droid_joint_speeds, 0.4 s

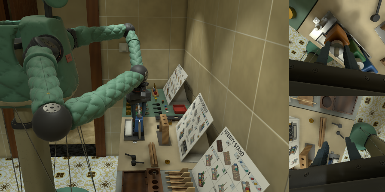R joints 55 70 -60 134 -102 95 126, 541 -323 311, 0 0 -100, -90 -43 0, 41. L joints 96 47 -128 128 71 -61 -63, 551 188 156, 0 0 -100, 53 -85 0, 32. Torso joints 848. Base. Camera 516 -1446 835, 4 93 -35, 100 -4 1

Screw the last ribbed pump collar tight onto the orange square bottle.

[0.00, 0.00, 0.00, 0.00, 0.00, 0.00, 0.00, 0.63, 0.18, -0.10, -0.23, 0.00, 0.02, 0.19, -2.02, 1.00, 0.001, 0.000, 0.000, 0.000]
